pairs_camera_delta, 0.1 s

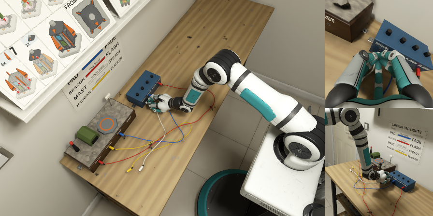R -67 -33 1369, -77 -5 63, 61 -36 71, 7, tips 0 -11 146, 11 -4 146, 4 8 144, -10 11 147, -11 -5 146. Base. Camera 1190, -4 -54 -84

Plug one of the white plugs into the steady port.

position x=-5 y=-3 z=+0 rotation rx=+0.4 ry=-0.6 rz=+0.4 grip=-7 thumb thumb_x=+0 thumb_y=+4 thumb_z=-2 index index_x=-4 index_y=+2 index_z=-2 middle middle_x=-1 middle_y=-3 middle_z=-1 ring ring_x=+5 ring_y=-6 ring_z=-4 little little_x=+5 little_y=+3 little_z=-3 | base forward=+0 left=+0 turn_left=+0.0
